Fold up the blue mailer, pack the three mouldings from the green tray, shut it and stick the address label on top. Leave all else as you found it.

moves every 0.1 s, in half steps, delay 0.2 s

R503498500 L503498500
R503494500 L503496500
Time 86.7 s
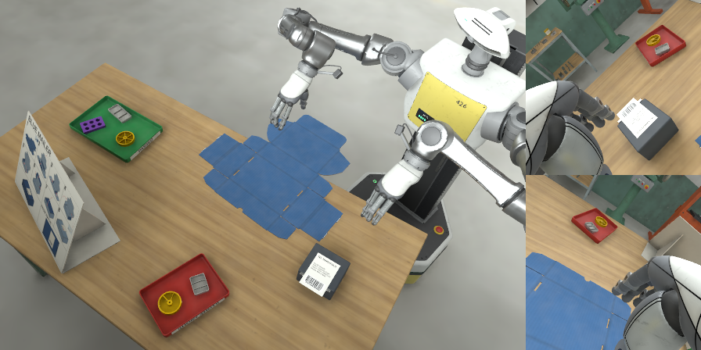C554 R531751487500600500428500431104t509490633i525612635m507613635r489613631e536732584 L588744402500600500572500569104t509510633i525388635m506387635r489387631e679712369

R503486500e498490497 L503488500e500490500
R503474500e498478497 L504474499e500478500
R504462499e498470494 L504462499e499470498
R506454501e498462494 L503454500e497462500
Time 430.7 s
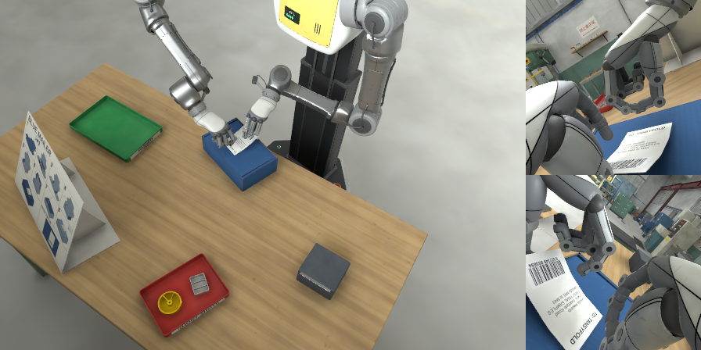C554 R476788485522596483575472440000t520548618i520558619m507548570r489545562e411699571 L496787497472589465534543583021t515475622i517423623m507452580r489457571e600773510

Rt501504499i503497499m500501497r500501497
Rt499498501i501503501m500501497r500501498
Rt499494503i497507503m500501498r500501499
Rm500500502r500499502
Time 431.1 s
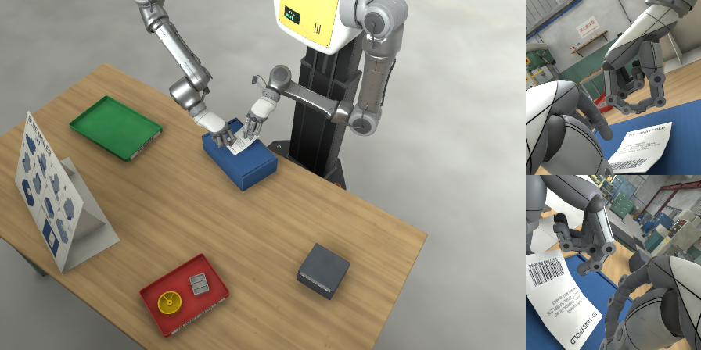C554 R476788485522596483575472440000t519547619i524559620m507549566r489547559e411699571 L496787497472589465534543583021t515475623i517423623m507452580r489457571e600773510

Rt501503499i500497499m500499505r500498505
Rt504516493i501483491m500499506 Lt500499499
R506498501t506526485i504475483m500499503r500500502
Rt505522488i504480486m500500499r500501499
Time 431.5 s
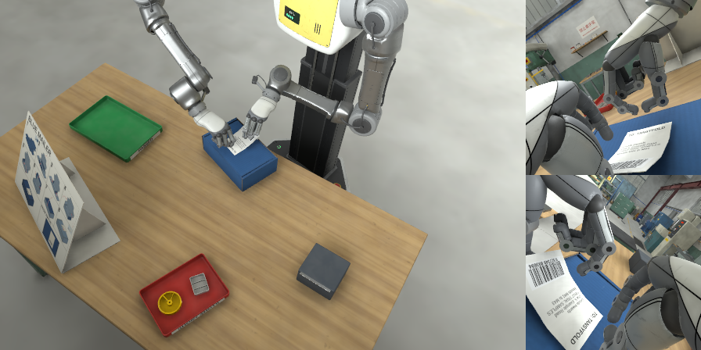C554 R476788485522596483575472440000t519547619i521559620m507548570r489545562e411699571 L496787497472589465534543583021t515475623i517423623m507452580r489457571e600773510

Rt503515492i504486491m500500497r500501497
Rt502510496i503491496 Lt500501500
Rt501504499i502497499m500501497r500501497
Rt499498501i501503501m500501497
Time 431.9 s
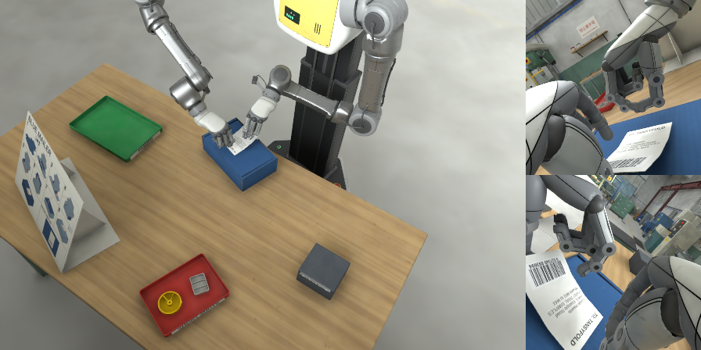C554 R476788485522596483575472440000t520548619i520558620m507548569r489546560e411698571 L496787497472589465534543583020t516474622i517423623m507452580r489457571e600773510

Rt499494502i498505502m500501498
R499494508500502500500m500500502r500499502 L502500499
R483474528502508503500t500499501i500500501m500499505r500498504e488496547 L496500495
R471462545505514504500t503513495i502488494m500499506r500498505e484500578 L492500493
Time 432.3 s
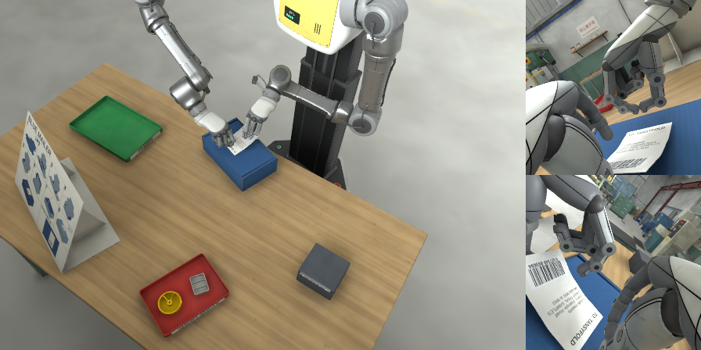C554 R476788485522596483575472440000t519543621i521562622m507549566r489547559e411698572 L496787497472589465534543583021t515475622i517423623m507452580r489457571e600773510

R472474549506520505500t505524489i504478487m500499503r500499503e492522589 L490500493
R478492544509526508500t505524487i503478485m500500499r500501500e503548590 L490502493
R479498539510530510500t504518490i502483489m500500497r500501497e511556584 L491504492
R478500537509530508500t503512494i503488493m500500497 L494504492
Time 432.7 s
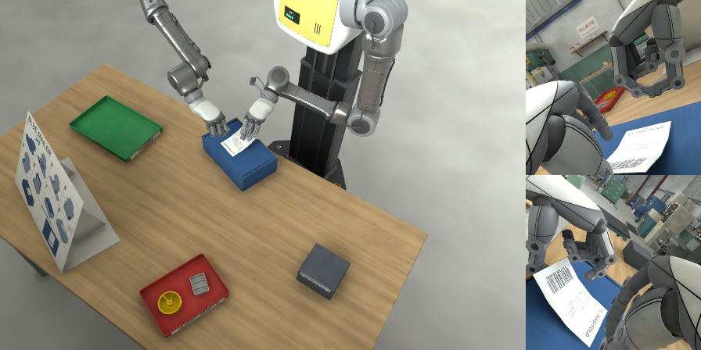C554 R469783495515598486566479428000t520548619i520558620m507548571r489545563e409703591 L493787495472589465534543583021t515475622i517423623m507452580r489457571e598773509

R478500537509530508500t501506497i502494497m500500497r500501497 L494504492
R481500535509528508500t500501500i501500500m500501497r500501497 L495504494
R492500519t499495502i500505502m500501497
R499500506501504502500i500505502m500501501r500500501
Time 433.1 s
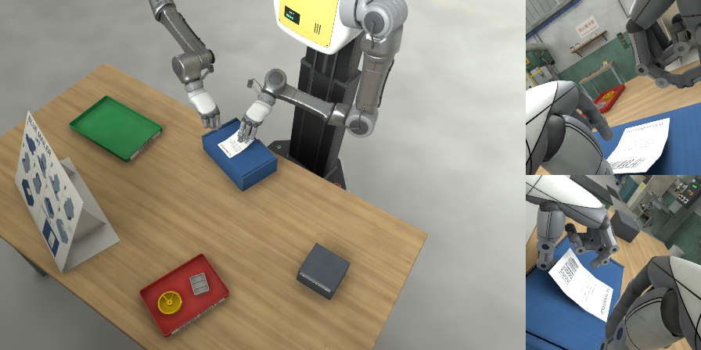C554 R464783503506599490549489414000t519547619i521559621m507548567r489547559e412712605 L491789493472589465534543583021t515475622i517423623m507452580r489457571e597774508

Rm500499504r500499504 Lt500501501
Rt501506498i501494498m500499506r500498505
Rt504518492i503482490
Rt506526486i505475484m500500501r500500501
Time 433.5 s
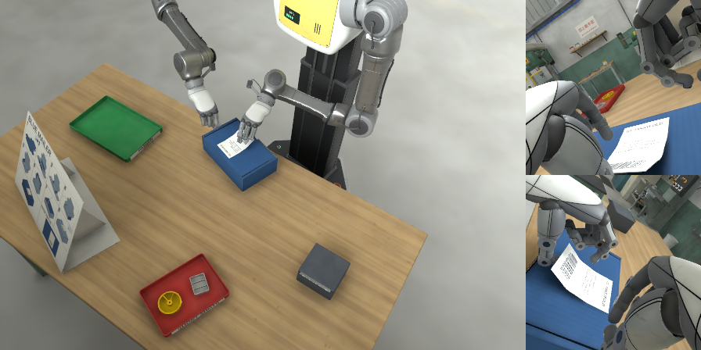C554 R463783504505599491548489413000t519544621i521562622m507548570r489546562e413713607 L491789493472589465534543583022t515476623i517423623m507452580r489457571e597774508

Rt504519489i505482488m500500497r500501497 Lt500499500
Rt502513494i503487493r500501497 L506498501
Rt501507497i502493497m500500497 Lt500499499
Rt500501500i501499500m500501497r500501497
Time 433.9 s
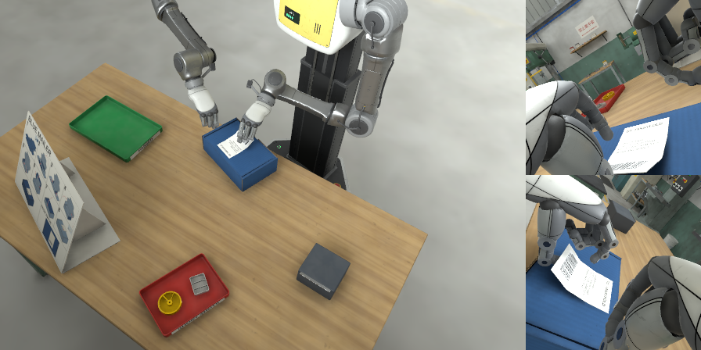C554 R463783504505599491548489413000t520548619i520558620m507548569r489546561e413713607 L491789493472589465534543583022t515476623i517423623m507452580r489457571e597774508

Rt499495502i500505502m500501497
Rm500501500r500501500
Ri500506502m500500503r500499503
Rt500503500i499506503m500499506
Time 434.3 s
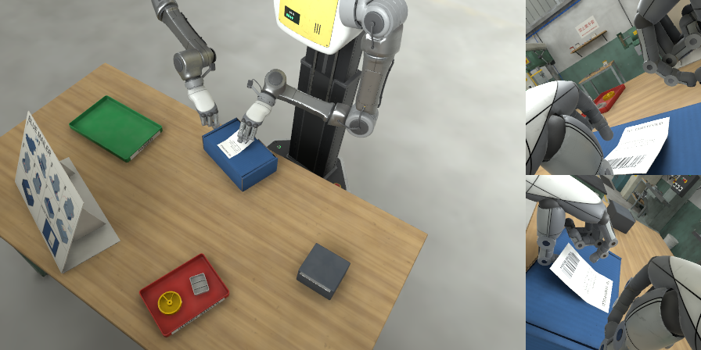C554 R463783504505599491548489413000t519544621i520562622m507549566r489547558e413713607 L492789493472589465534543583021t515475622i517423623m507452580r489457571e597774508

Rt503517501i498529509m499498528r500495512
Rt508542492i502566501m497529561r499503544
Rt510551482i508576486m497589556r495548567
Rt508538483i509561473m496613519r492608538
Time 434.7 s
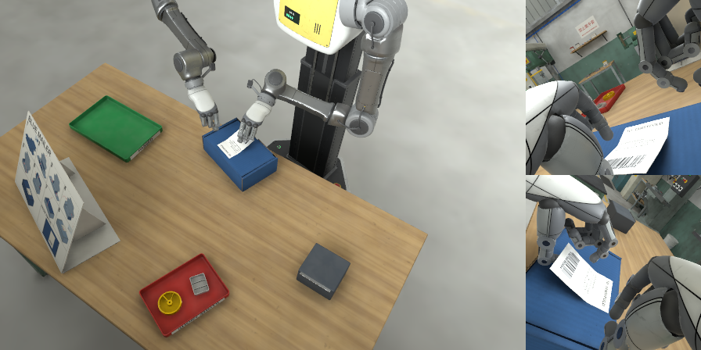C554 R463783504505599491548489413000t521559622i518593633m506546597r490541575e413713607 L492789493472589465534543583021t516475622i517423623m507452580r489457571e597774508

Rt505522486i508528479m500586487r493602507
Rt502507496i504511489m501536481
Rt501505497i502501500m502504497r500514490
Rt500500498i502490510m501462518r501486509
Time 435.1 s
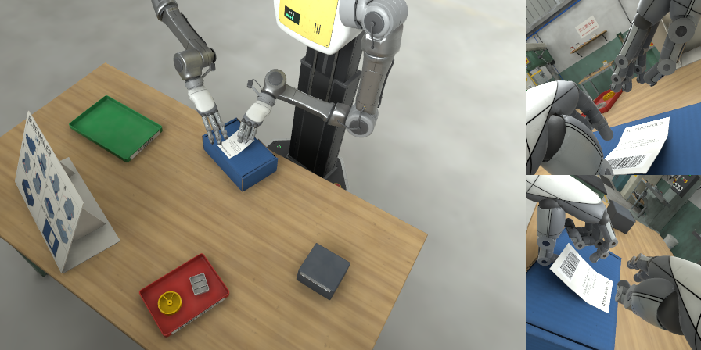C554 R463783504505599491548489413040t529599605i528653607m504658618r481647614e413713606 L492789493472589465534543583021t516475622i517423623m507452580r489457571e597774508

Rt499493499i502482516m501405506r504431516 Lt500501500
Rt498487499i502474520m501391459r507396480
Rt498487499i501479514m501427437r507413444
Rt499491500i501485508m501475450r504459436
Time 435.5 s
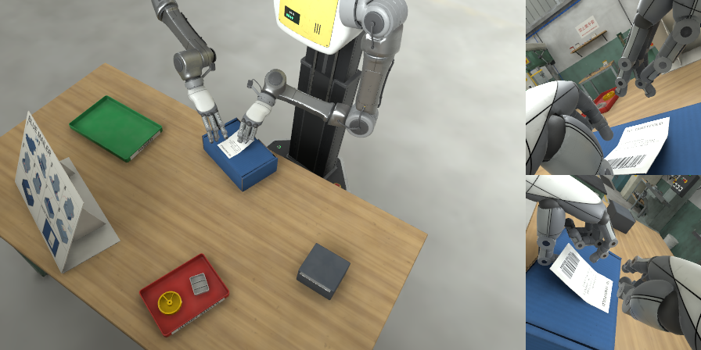C554 R463783504505599491548489413000t529595603i531637622m505567624r485581628e413713607 L492789493472589465534543583021t515475622i517423623m507452580r489457571e597774508

Rt499495500i500493503
Rt500498499i500495502m500500495
Rm500500497r500500497
R506514498t500499500i500497501
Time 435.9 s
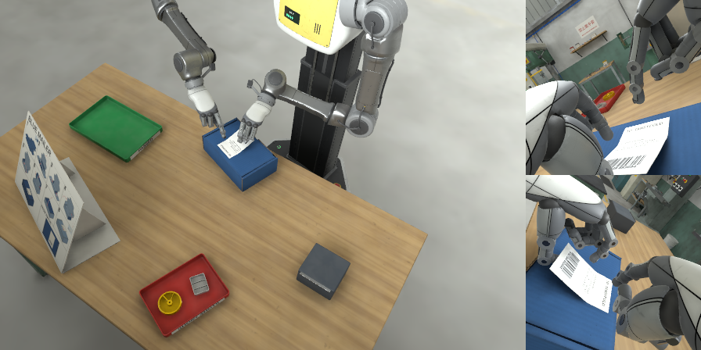C554 R463783504505599491548489413000t527586602i531621630m506543576r489541564e413713607 L492789493472589465534543583021t515475622i517423623m507452580r489457571e597774508

R508536494t500499501m500500497 Lt500500501
R508544494
R505538496
R504530499m500500497
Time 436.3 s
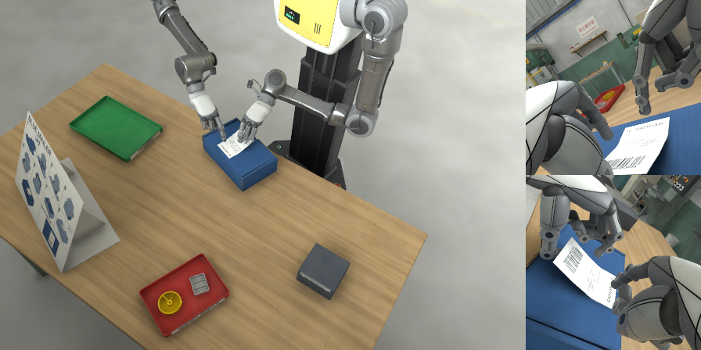C554 R464789503505599491548490413000t527586601i531618631m505544574r489540563e415717605 L492789493472589465534543583022t515476623i517423623m507452580r489457571e597774508

R503524500
R503514500 Lt500500499
Rm501500498
R505492504m501500498 L502500499
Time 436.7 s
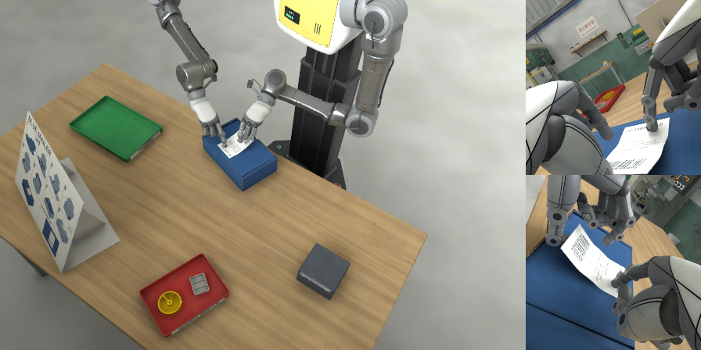C554 R464794503506599490548489413000t527585601i532620631m505544572r489540563e416720605 L492789493472589465534543583021t515475623i517423623m507452580r489457571e597774508

R508472504502502503500
R520468513m500500498 L502498499
R536476528 L502498499
R539492531m500500498
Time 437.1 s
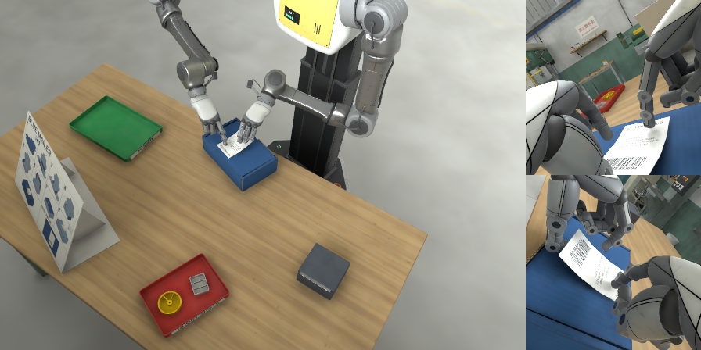C554 R466790504505599491547489413000t527585601i531619631m506544572r489540563e416720607 L491789493472589465534543583022t515476622i517423623m507452580r489457571e597774508

R533502523
R520512513 L502500499
R508518504 L500500497
R503520500 L500500497t500499500
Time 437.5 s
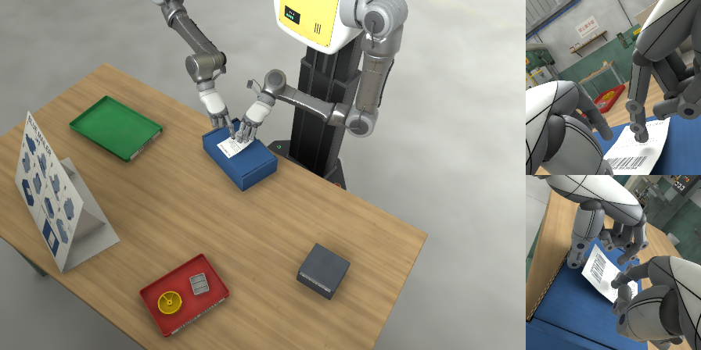C554 R472791509505599491547490413000t527585601i531619631m506544571r489540563e419724611 L491789493472589465534543583022t515476622i517423623m507452580r489457571e597774508

R503520500
R503516500
Ri499499500 L503498500
hold
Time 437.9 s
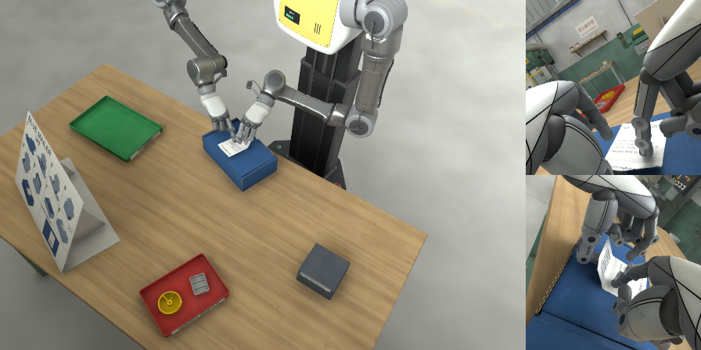C554 R472794509505599490548489413000t527585601i532620630m506544571r489540563e420726611 L491789492472589465534543583021t515475622i517423623m507452580r489457571e596774508

hold
R503504500i499497502
R503508500i498496502 L503498500502500499500t500502500i500498500
L502498499508500491500t500504500
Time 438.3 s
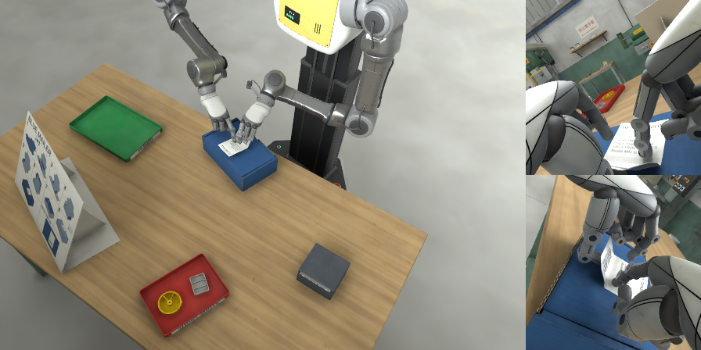C554 R472795509505599490548489413000t527585601i532621630m506544571r489540563e420726611 L491789492472589465534543583021t515475622i517423623m507452580r489457571e596774508

L503500498515500483500t500503500i500499500
Ri499495502 L503500498515500481500t499506500i499496500e474500505
Ri499494502 L503498498515500481500t500503500i500498500
L503496498512500483500t499507500i500495501
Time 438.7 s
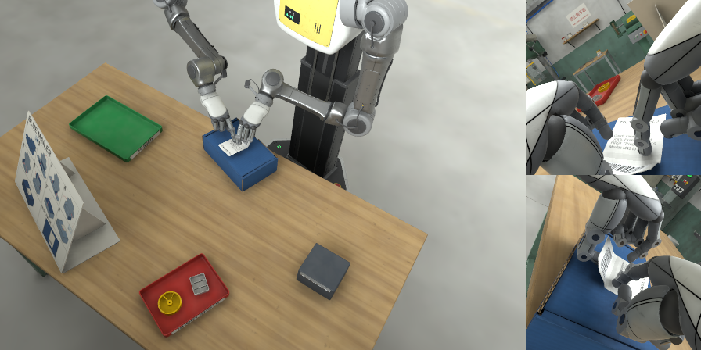C554 R472795509506599489548488413000t527585601i531621630m506544571r489540563e420726612 L491790492482594473538532587025t515478623i517421624m507452580r489457571e593774509

Ri498494502 L505494496512500486500t500504499i500499500
L505494496512500486500t499507502i500496502
Ri497493503 L504494499510500487500t499506502
L507494502507500490500t498510505i500495505
